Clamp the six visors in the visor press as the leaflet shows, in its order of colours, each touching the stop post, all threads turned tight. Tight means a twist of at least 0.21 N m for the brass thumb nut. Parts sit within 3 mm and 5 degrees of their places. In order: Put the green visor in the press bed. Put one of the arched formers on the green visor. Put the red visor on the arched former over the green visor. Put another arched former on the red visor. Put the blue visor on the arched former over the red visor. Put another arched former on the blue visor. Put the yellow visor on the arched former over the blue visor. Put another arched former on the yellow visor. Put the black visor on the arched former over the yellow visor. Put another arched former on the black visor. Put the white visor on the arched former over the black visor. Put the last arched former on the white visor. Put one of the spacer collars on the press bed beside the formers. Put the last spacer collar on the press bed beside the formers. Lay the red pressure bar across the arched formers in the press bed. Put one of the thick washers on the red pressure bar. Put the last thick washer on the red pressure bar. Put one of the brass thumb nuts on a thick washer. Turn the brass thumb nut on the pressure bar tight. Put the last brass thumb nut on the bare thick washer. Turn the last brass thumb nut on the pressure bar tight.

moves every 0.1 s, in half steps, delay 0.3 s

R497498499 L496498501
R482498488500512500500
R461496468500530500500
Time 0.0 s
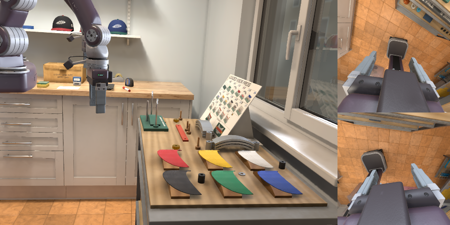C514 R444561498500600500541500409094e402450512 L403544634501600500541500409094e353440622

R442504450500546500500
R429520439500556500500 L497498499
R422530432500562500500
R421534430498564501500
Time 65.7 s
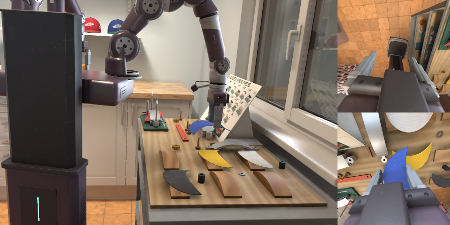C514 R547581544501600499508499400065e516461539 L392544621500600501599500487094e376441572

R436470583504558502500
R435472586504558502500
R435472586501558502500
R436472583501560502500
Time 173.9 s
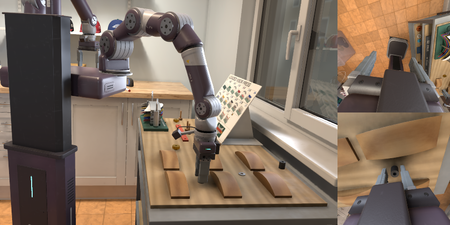C514 R531609477500600500513500401038e503493503 L398544656500600501596500470094e374441610

hold
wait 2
R499478503
R497458509
R487452538
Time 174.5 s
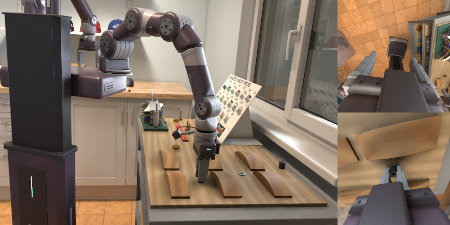C514 R531609477500600500513500401020e503493503 L398544656500600501595500470094e374441610

R476458572
R471468592
R471476602503498501500
R467478605
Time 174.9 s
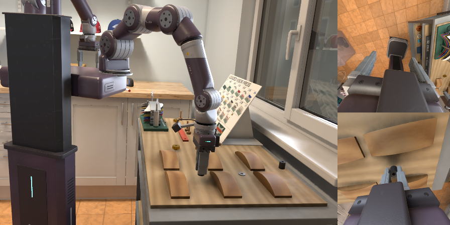C514 R530602480500600499513499401020e502485505 L398544656500600501596500470094e374441610

R467476605
R468474602
R468472602
R468470602500498500500
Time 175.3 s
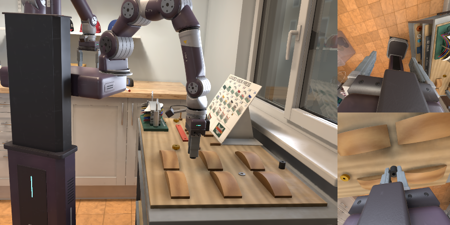C514 R525597500500600499513499401020e502475516 L398544656500600501595500470094e374441610

R468470602
R468470602503498501500
R468470602
R468472602
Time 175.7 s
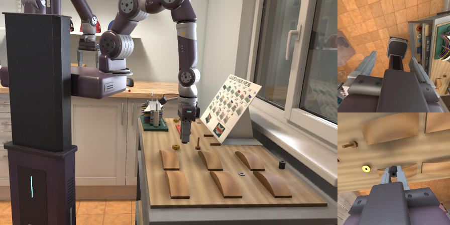C514 R519591522501600499514499401020e501466530 L398544656500600501595500470094e374441610

R470470601
R470470601
R470468601e462472579
R472468601500498500500e450476575
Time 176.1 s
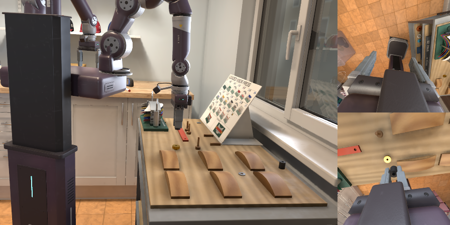C514 R512585544501600500514499401020e499459546 L398544656500600501595500470094e374441610

R472468601500498500500
R468470602
R468470602
R468472602
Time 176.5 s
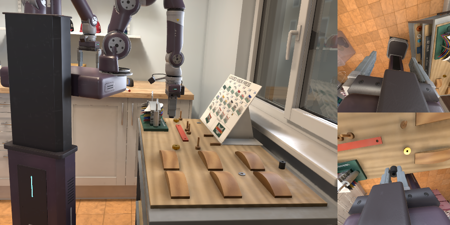C514 R507579565501600499515499401020e492453562 L398544656500600501595500470094e374441610

R468472602504498502500
R470472601
R470472598
R474480583
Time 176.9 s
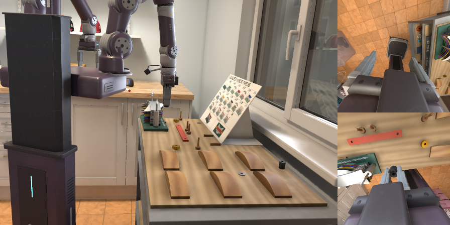C514 R501572587502600499515498401020e481449575 L398544656500600501595500470094e374441610

R481488564
R488494535
hold
hold
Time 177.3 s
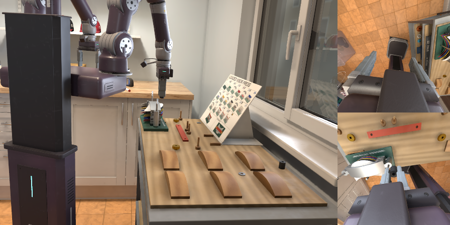C514 R495567605501600499516499401020e474447583 L398544656500600501595500470094e374441610

hold
R500498500
hold
hold
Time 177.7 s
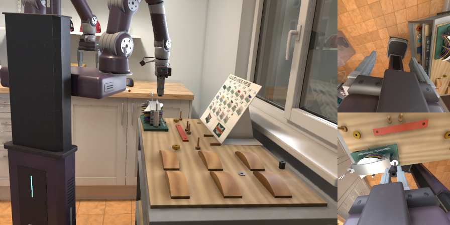C514 R493567611501600500516500401020e473448585 L398544656500600501595500470094e374441610

hold
hold
hold
hold
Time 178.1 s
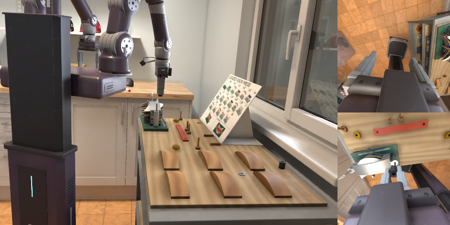C514 R494567612501600500516500401020e473448585 L398544656500600501596500470094e374441610

R487504495498500501500
R474508491
R478510493499498503500
R489510495
R498512497
R499510498
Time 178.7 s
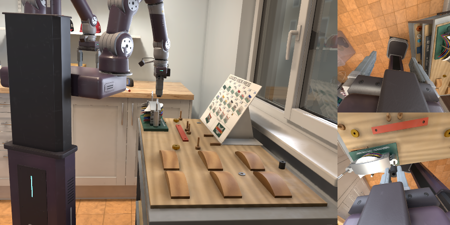C514 R492567611500600500516499401020e472448586 L398544656500600501595500470094e374441610

R499506498
hold
hold
hold
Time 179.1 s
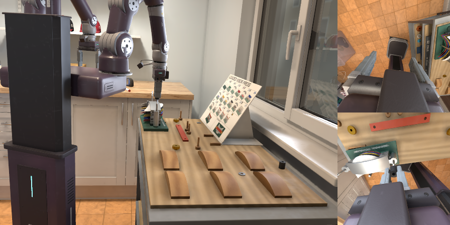C514 R490570611499600499517500401020e473449587 L398544656500600501595500470094e374441610

hold
hold
R499498496
hold
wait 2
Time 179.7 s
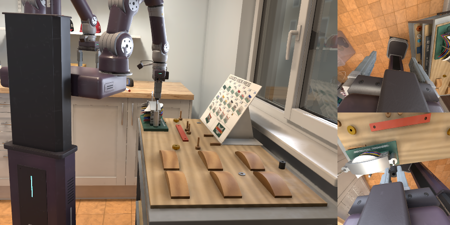C514 R490571611499600500517500401020e474450587 L398544656500600501595500470094e374441610

R498522497
R499546498
R501554497
R499550496
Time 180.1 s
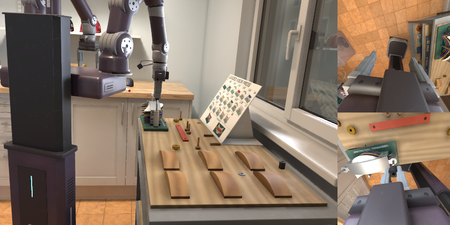C514 R490571610499600500517500401020e474450587 L398544656500600501595500470094e374441610

R499538496
R501524497
R501510497
hold
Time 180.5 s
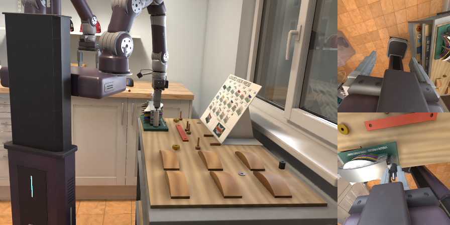C514 R490581610499600499517499401020e478457593 L398544657500600501596500470094e374441610

hold
R499498496499500498512
hold
hold
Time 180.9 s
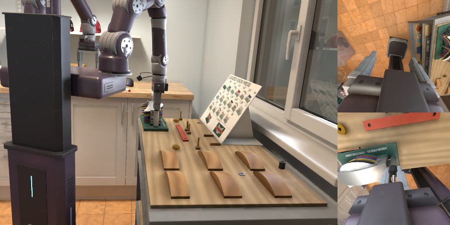C514 R490585610499600500517500401020e480460595 L398544656500600501595500470094e374441610

hold
hold
hold
R500464500
R501428497500502500500
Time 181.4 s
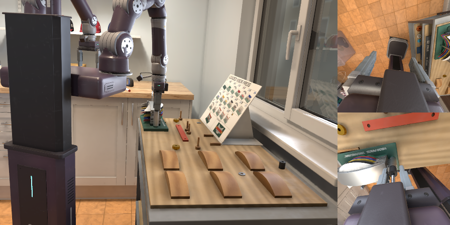C514 R490585610500600499517499401032e479460595 L398544656500600501595500470094e374441610

R505412482500504500500
R512420465500508500500
R529458436501516497500
R543496415501522497500
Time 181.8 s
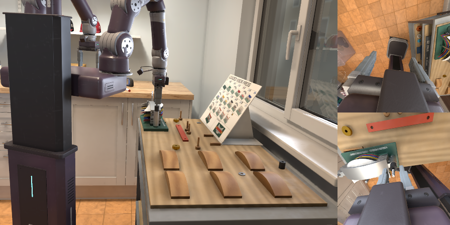C514 R491575610500600499516499401032e476454591 L398544657500600501595500470094e374441610

R548514404498524497500
R548518400498524497500
R548516400498524494500
R547516398498524494500
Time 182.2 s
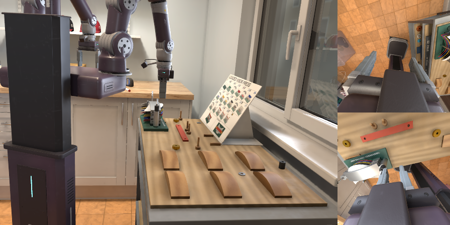C514 R498568596501600501504501400032e476447579 L398544656500600501595500470094e374441610

R547516398498524494500
R549514398497526495500
R550512400497526495500
R549514398497524495500
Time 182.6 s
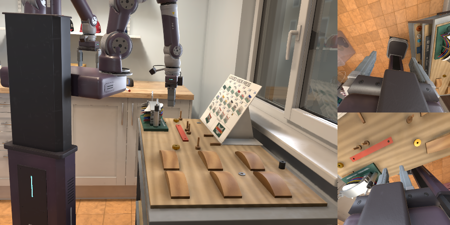C514 R508573575504600500486501401032e485448568 L398544656500600501595500470094e374441610

R549514398497524495500
R551512397495526493500
R551512397495526493500
R551512397497524495500
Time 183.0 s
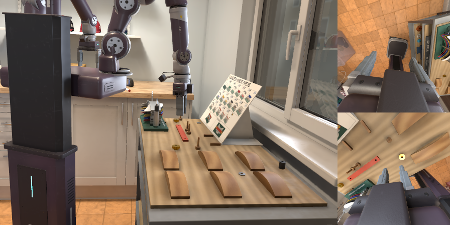C514 R518577554506600498469500405032e493452556 L398544656500600501595500470094e374441610

R551512397497524495500
R550512396497524495500
R548514397494524495500
R548514397494526495500
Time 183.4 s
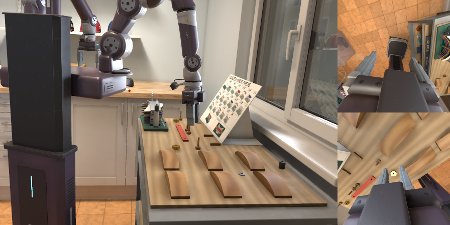C514 R529580532509600496452500412032e499457542 L398544656500600501595500470094e374441610

R548514397495526496500
R548514397495524496500
R547516398495524496500
R547516398495526496500
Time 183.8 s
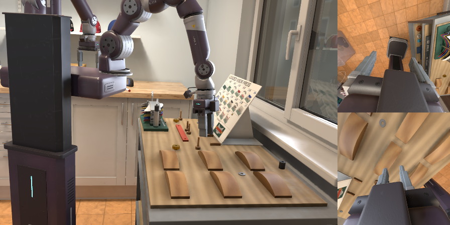C514 R539584511510599492437500422032e503464530 L398544656500600501595500470094e374441610

R548516397494526495500
R548516397494524495500
R548516400495524496500
R545514403495524496500
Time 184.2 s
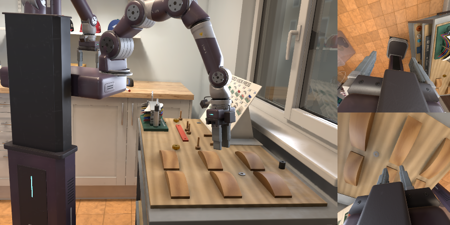C514 R548587492510599489426500433032e507474519 L398544656500600501595500470094e374441610

R538512418495520496500
R529508436495516496500
R514504464
hold
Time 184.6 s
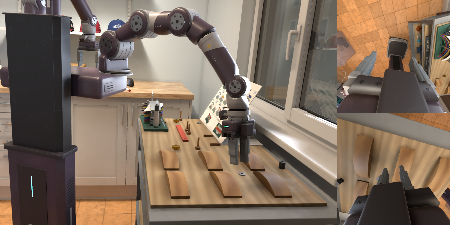C514 R559592469509598484414500449032e510488510 L398544656500600501595500470094e374441610

hold
hold
hold
hold
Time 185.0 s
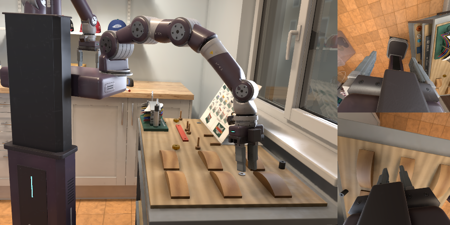C514 R562593462510598482411500454032e511496507 L398544656500600501595500470094e374441610

hold
R499498503
hold
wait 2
B499498503
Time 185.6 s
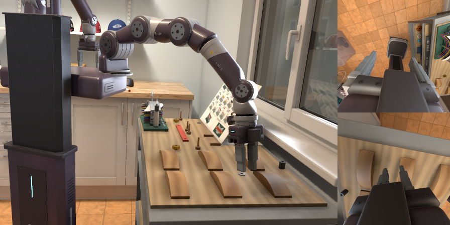C514 R562593463510598482411500453032e511496507 L398544656500600501595500470094e374441610

B495494514
B490488530
B486481546
B483476557
B480472566
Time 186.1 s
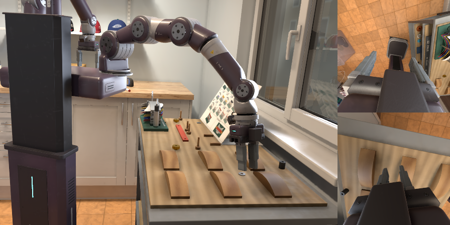C514 R564592465510598482412500452032e513496508 L397544655500600501596500472094e374441608

B479470570
B479470571
B480472567
B482475560
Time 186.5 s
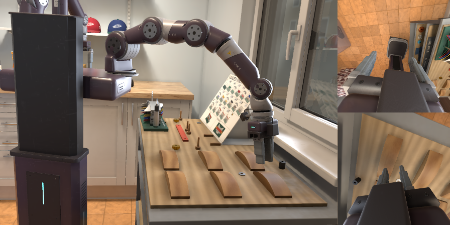C514 R584593483513598484421500439032e526496517 L388544644500600501599500488094e372441594

B485480548
B489486534
B494493518
hold
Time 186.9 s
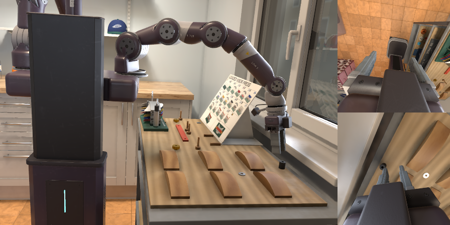C514 R604593509516598486435500424032e539496531 L380544628500600501600500507094e374441577

hold
hold
hold
hold
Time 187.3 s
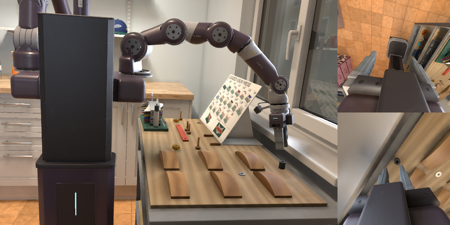C514 R609593518517598487440500420032e543495537 L377544623500600501599500514094e375441571

hold
hold
hold
R494496499500500500506
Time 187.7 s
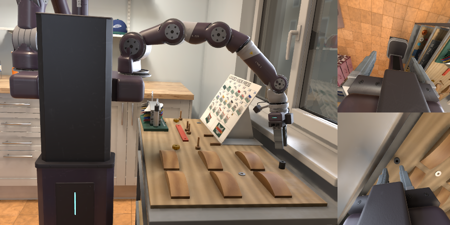C514 R609593518517598487440500420032e543496537 L377544623500600501599500514094e375441571

R492496498500502500500
R493496497
hold
hold
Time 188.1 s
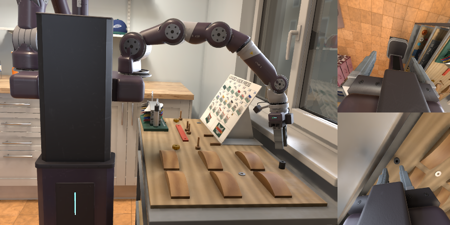C514 R608593518517598487440500420038e543495536 L377544623500600501599500514094e375441571

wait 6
R496498501
hold
hold
hold
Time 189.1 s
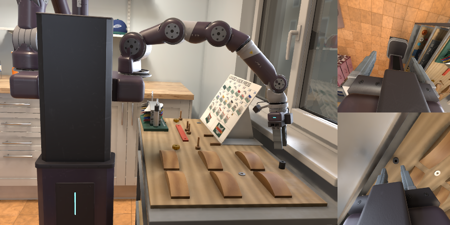C514 R608592518517598487439500421038e543495536 L377544623500600501599500514094e375441571

R499526488
R503554479
R505562479
R508552487
R504540492
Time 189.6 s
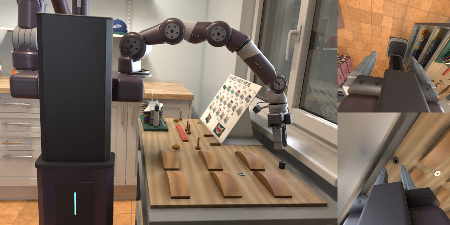C514 R608594517516598487439500421038e543497536 L377544623500600501599500514094e375441571

R502528496
R502514499
hold
hold
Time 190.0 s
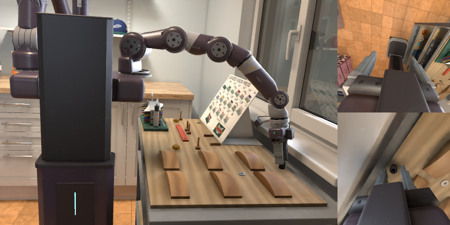C514 R609606514516598488439500421038e544509534 L377544623500600501599500514094e375441571

R497498499
R497498499500500500462
hold
hold
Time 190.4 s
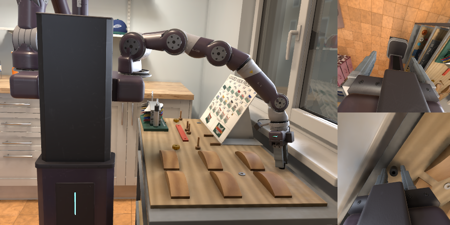C514 R609608514516598487439500421038e545512534 L377544623500600501599500514094e375441571

hold
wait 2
R495474503
R488450508
R480428516
